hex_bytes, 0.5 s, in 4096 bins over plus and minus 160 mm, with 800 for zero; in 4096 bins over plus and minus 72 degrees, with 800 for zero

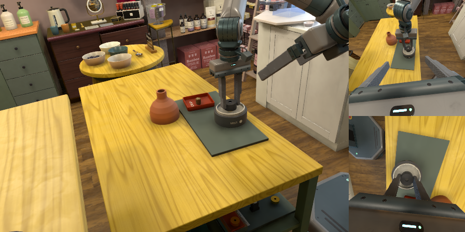R 144 486 878, 0 100 0, -95 0 -31, 43. L 248 285 676, -38 67 64, 86 0 51, 128. Camera 568, -6 51 86, 99 12 0

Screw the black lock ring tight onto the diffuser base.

8048057FB8007FE9F8BE17FF8007FF800800800000
